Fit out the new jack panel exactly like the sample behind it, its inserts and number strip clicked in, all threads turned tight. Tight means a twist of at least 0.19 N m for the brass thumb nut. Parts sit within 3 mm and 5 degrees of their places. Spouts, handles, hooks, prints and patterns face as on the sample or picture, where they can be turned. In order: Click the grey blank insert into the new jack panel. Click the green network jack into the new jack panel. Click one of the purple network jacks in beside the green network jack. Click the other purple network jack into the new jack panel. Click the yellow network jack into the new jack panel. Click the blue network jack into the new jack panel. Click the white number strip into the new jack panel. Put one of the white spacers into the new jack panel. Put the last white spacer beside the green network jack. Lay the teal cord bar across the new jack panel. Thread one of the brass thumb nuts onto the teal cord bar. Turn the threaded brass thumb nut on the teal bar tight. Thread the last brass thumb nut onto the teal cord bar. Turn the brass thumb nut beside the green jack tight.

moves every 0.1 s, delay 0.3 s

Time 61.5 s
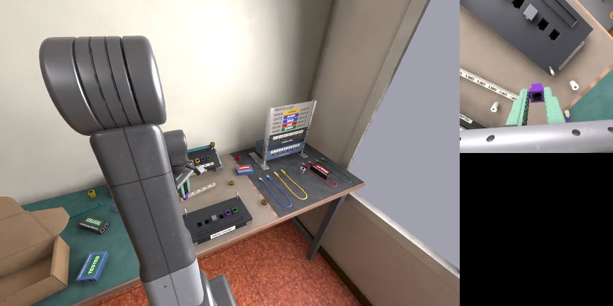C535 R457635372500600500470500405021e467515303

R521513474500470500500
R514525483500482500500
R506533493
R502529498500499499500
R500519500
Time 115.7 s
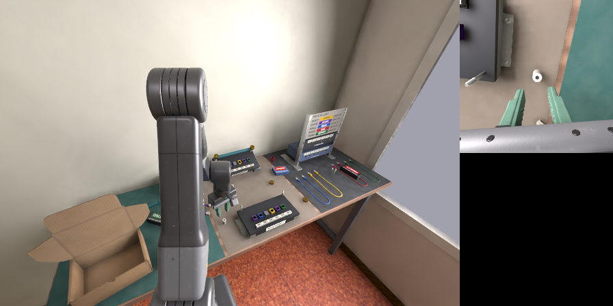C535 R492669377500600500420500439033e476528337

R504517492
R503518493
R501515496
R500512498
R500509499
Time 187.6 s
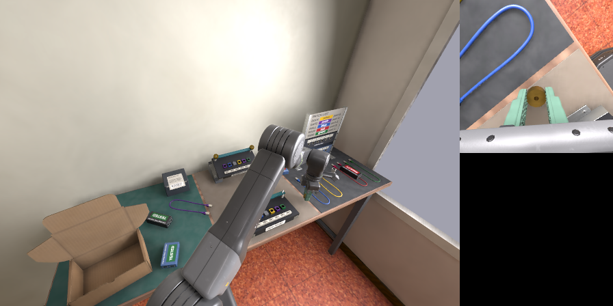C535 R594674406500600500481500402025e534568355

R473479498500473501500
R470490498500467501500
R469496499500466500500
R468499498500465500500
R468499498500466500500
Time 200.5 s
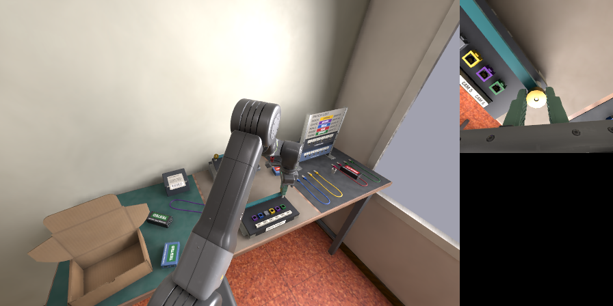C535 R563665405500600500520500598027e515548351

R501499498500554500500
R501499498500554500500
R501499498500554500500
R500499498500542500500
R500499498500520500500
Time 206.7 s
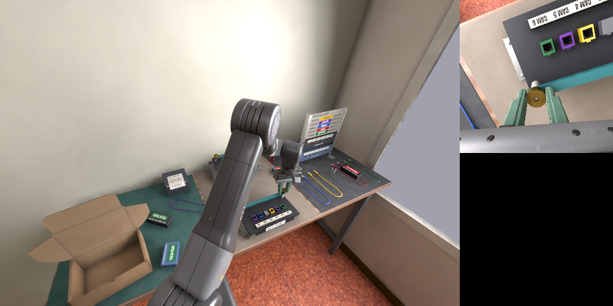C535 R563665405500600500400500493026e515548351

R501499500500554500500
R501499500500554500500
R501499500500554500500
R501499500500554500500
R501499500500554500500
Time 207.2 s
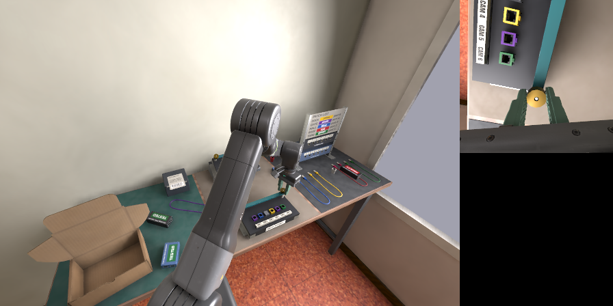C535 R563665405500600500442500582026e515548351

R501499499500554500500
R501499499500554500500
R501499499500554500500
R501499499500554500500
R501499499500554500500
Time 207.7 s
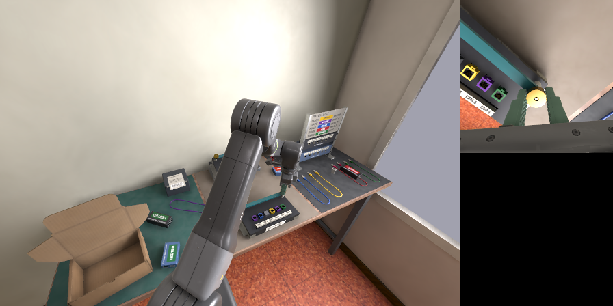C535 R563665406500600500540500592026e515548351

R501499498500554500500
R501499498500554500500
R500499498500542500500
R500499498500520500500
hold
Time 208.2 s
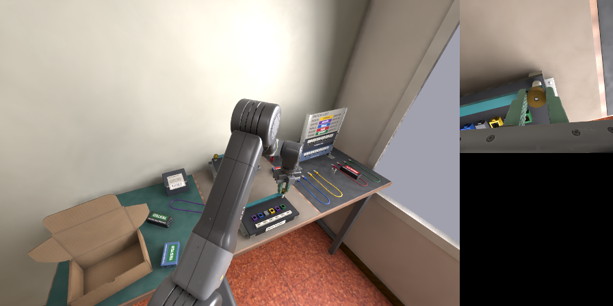C535 R563665406500600500599500513026e515548351

hold
R500499498500500500510
R500499498500500500509
hold
hold
R499499499500496500500
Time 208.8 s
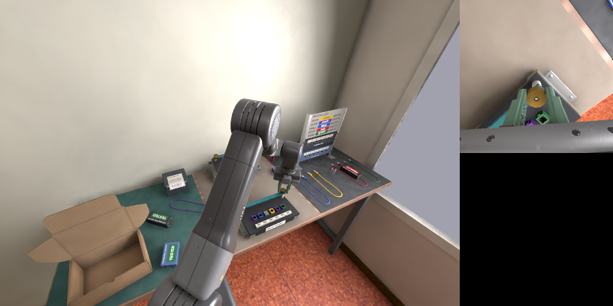C535 R563665406500600500597500475026e515548351

R499499499500477500500
R500499499500457500500
R500499499500448500500
R499500499500446500500
R499499499500446500500
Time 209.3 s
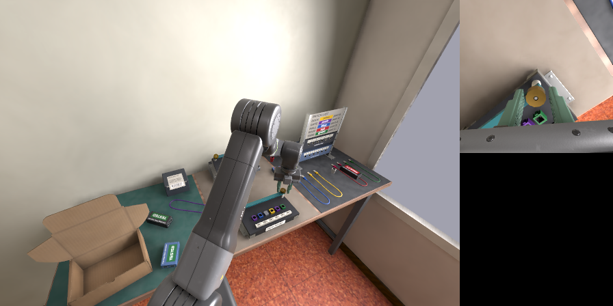C535 R563665405500600500599500489035e515548351

R499499499500446500500
R500499499501446501500
R500499499500446501500
R500499499500446500500
R499499499500446500500
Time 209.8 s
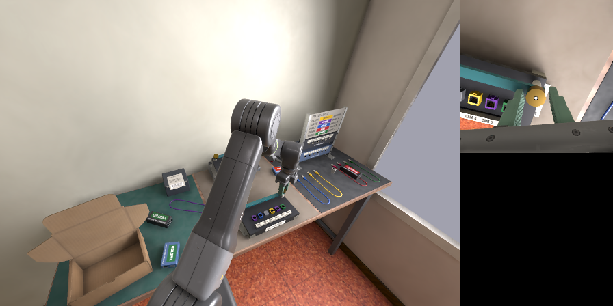C535 R563665405500600500562500579035e515548351

R499499499500446500500
R499499499500446500500
R499499499501446500500
R500499499501446500500
R500499499500446500500
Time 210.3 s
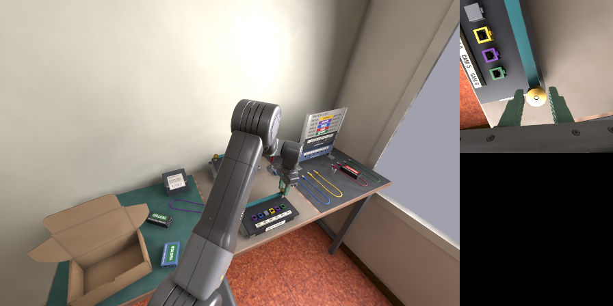C535 R563665405500600499464500593035e515549351

R500499499500446500500
R499499499500446500500
R499499499500446500500
R499499499500446500500
R500499499500446500500
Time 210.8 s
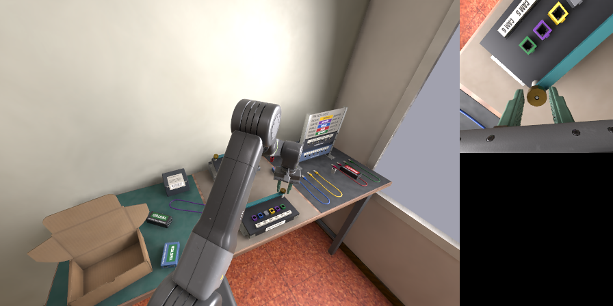C535 R563665405500600500401500517035e515549351

R500499499500446500500
R499499499501446500500
R499499499501447500500
R500499498500447500500
R500499499500446500500
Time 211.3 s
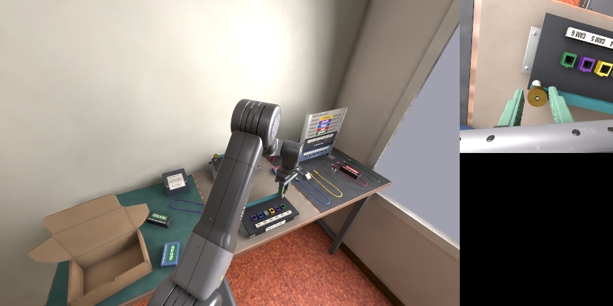C535 R563665406500600499435500424035e515549351

R499499499501446500500
R499499499501446500500
R500499499500450500465
R500500499500469500500
R499499499500489500500
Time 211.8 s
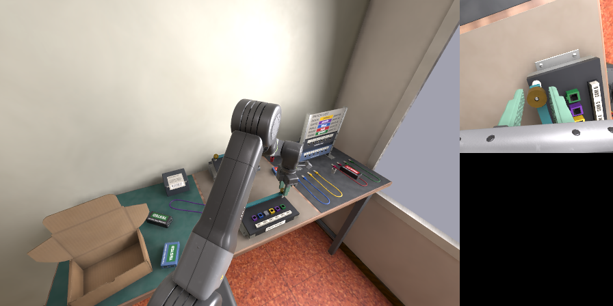C535 R563665405500600500531500405035e515548351

hold
hold
hold
R500499499500504500500
R500499499500523500500
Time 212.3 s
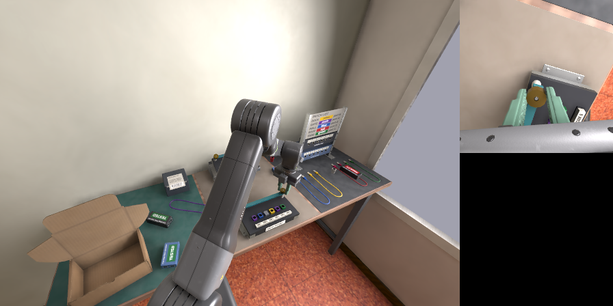C535 R563665405500600500572500430026e515548351

R500499499500543499500
R500499499500552499500
R500499499500554499500
R500499499500554499500
R499499499500554500500
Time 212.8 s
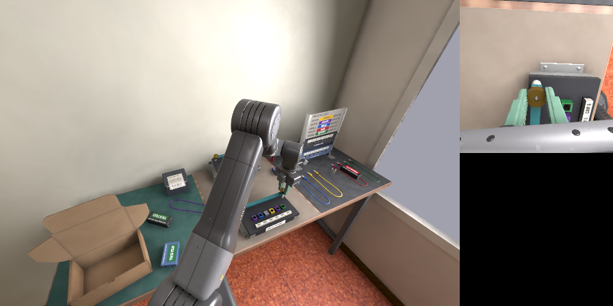C535 R563665405500600500544500410025e515548351

R499499499500554500500
R500499500500554500500
R500499500500554500500
R500499500500554500500
R500499500500554500500
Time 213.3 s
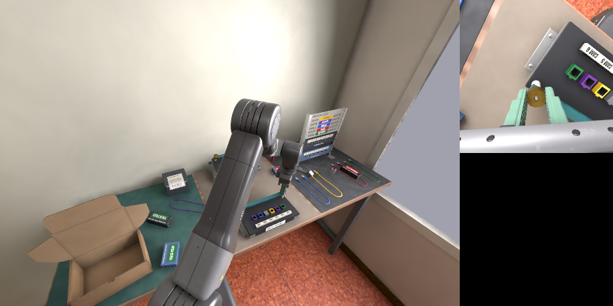C535 R563665405500600500446500416025e515548351

R500499500500554500500
R500499500500554500500
R500499500500554500500
R500499500500554500500
R500499500500554500500
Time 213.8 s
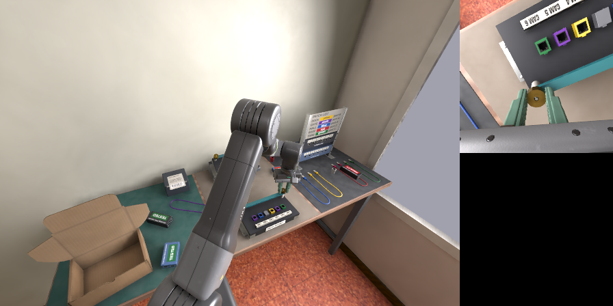C535 R563665405500600500400500503025e515548351

R501499500500554500500
R501499500500554500500
R501499500500554500500
R501499500500554500500
R501499499500554500500
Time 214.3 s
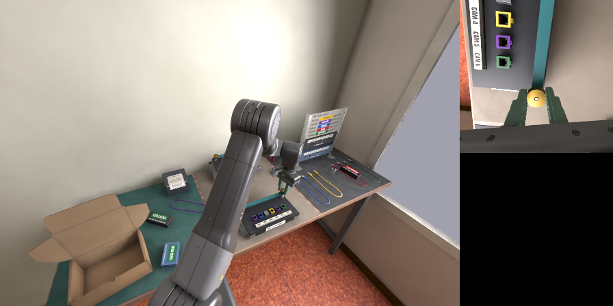C535 R563665405500600499451500587025e515549351

R501499499500554499500
R501499499500554499500
R501499499500554499500
R501499499500554500500
R501499499500554500500
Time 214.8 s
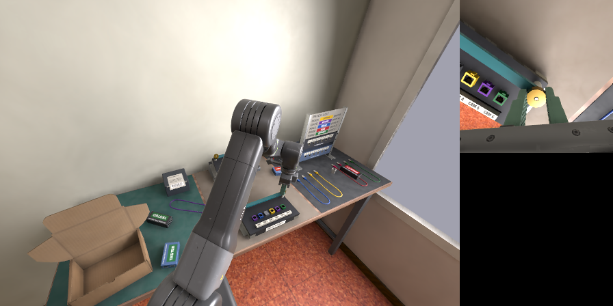C535 R563666405499600500550500587025e515549351

R501499499500554500500
R500499499499550500500
R500499498499531500500
hold
R500499498500502500500
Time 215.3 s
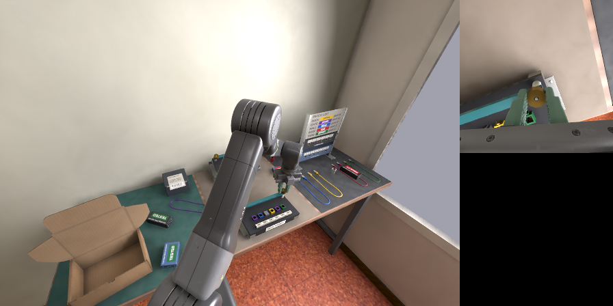C535 R563666406500600501600500502025e515548351

R500499498500500500500
R500499499500499500510
hold
R500499499500500500500
hold
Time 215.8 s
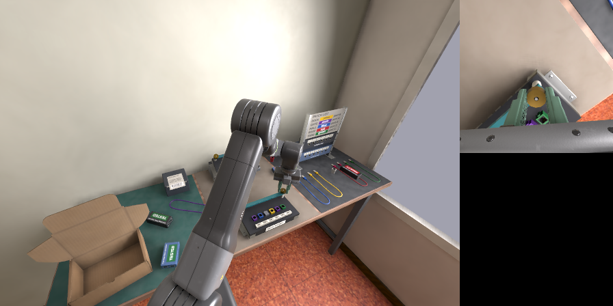C535 R563666405500600500597500475025e515548351

hold
hold
R499499498500496500500
R499499498500478500500
R499499499500459500500
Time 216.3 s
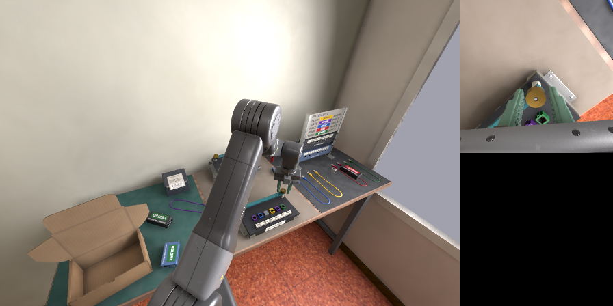C535 R563666406500600500597500475035e515549351

R500499499500450500500
R500500499500449500500
R499499499500449500500
R499499499500448500500
R499499499501448500500
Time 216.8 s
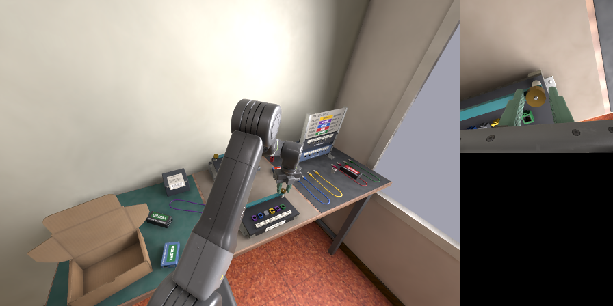C535 R563666405500600500596500527035e515549351

R500499499500449500500
R500499499500449500500
R499499499500448500500
R499499499500448500500
R499499499500449500500
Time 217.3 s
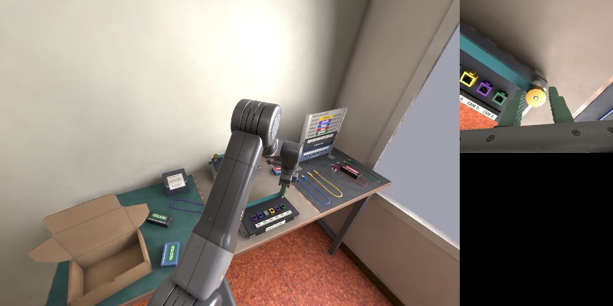C535 R563666405500600500532500595035e515549351

R500499499500449500500
R500499499500449500500
R499499499500449500500
R499499499500448500500
R500499499500448500500
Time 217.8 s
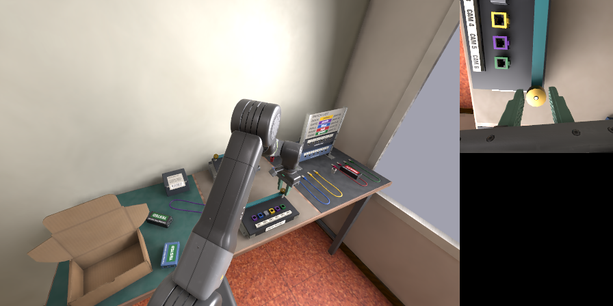C535 R563666405500600500439500579035e515549351

R500499498500449500500
R499499498500449500500
R499499499500452500465
R499499499500470500500
hold
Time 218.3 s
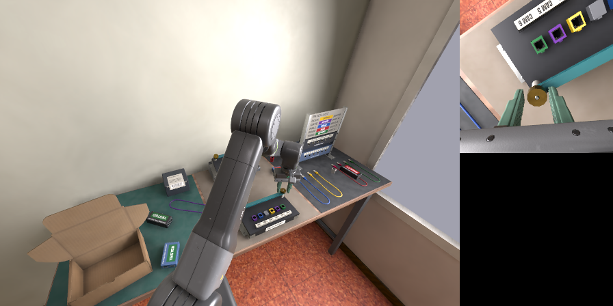C535 R563666405500600500400500493035e515549351

R500499499
R500499499500500500500
hold
R500499500500503500500
R500499500500521500500
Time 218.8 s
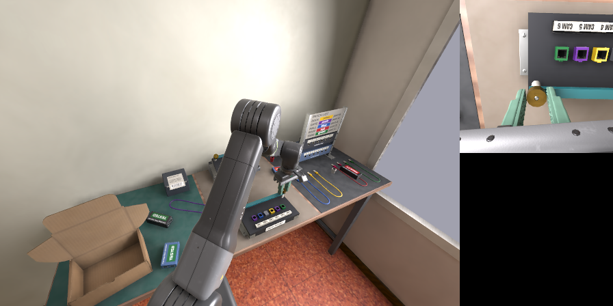C535 R563666405500600500414500449026e515548351

R500500500500541500500
R500500500500550500500
R500499500500551500500
R500499500500551500500
R500500500500551500500
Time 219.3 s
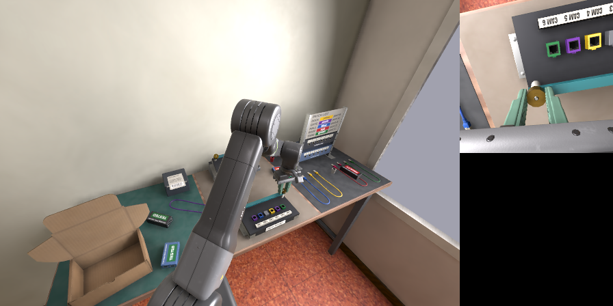C535 R563666405500600499403500478025e515549352

R500499500500551500500
R500499500500551500500
R501499500500552500500
R501499499500550500500
R501499499500543500500
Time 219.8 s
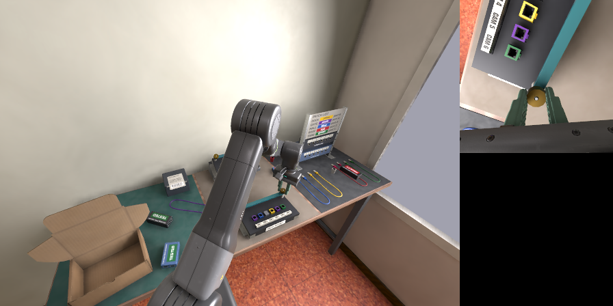C535 R563666405500600500426500567025e515549351

R501499499500536500500
R500500499500529499500
R500500499500523499500
R500500499500514500500
hold
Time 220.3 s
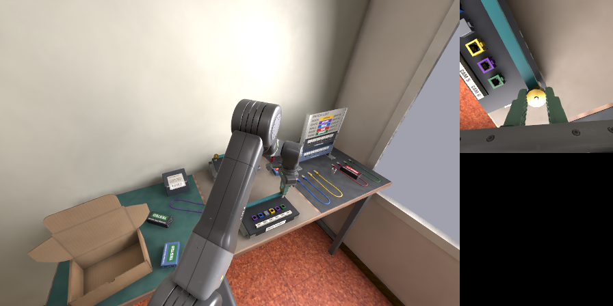C535 R563666405499600500499500600025e515549351

hold
R500499499500503500510
hold
hold
hold
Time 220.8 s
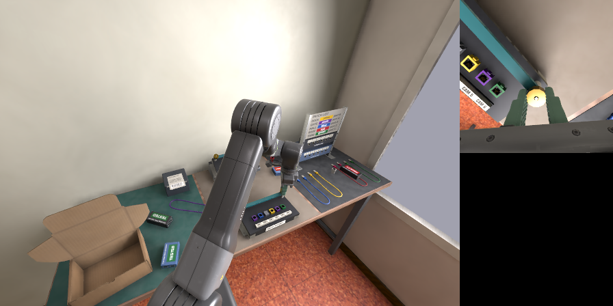C535 R563666405499600500518500598025e515549351

R500499499
hold
hold
hold
R499493499
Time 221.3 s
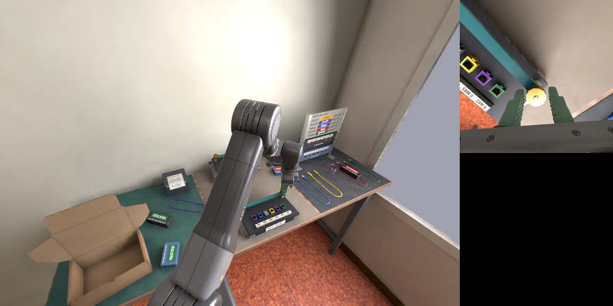C535 R563666405499600500520500598035e515549351

R499485499
R494474497
R487465495
R476459492
R468459490
R467462490
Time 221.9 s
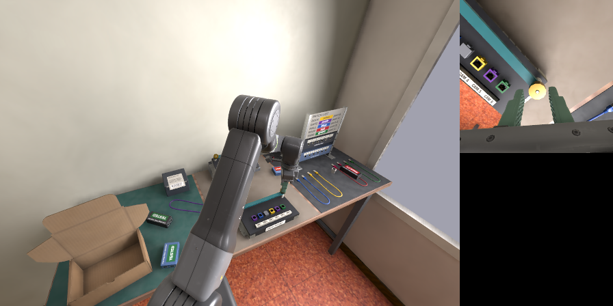C535 R561657405500600500520500598035e513545349

R472467491
R480477493
R488486496
R494493498
hold
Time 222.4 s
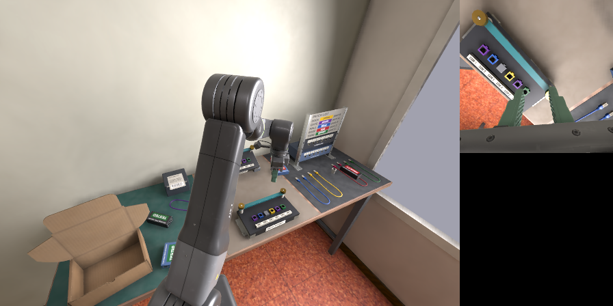C535 R546638401500600500520500598035e501531337

hold
hold
hold
hold
hold
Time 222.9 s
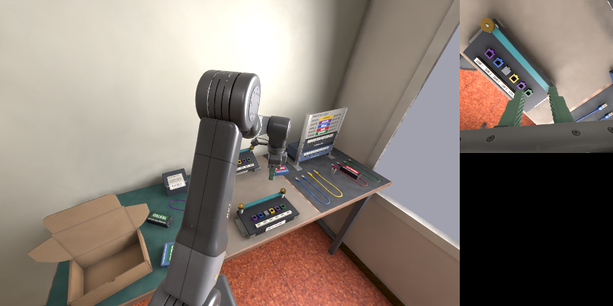C535 R544635400499600500520500598035e499529334

hold
hold
hold
hold
hold
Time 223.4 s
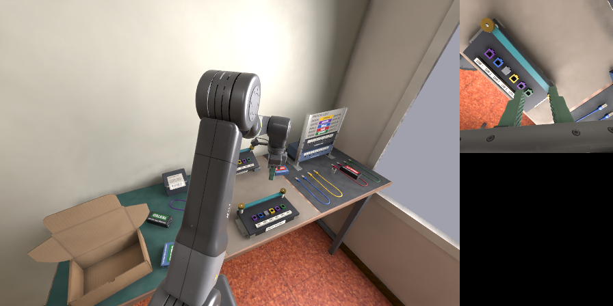C535 R544635400499600500520500598035e499529334

done
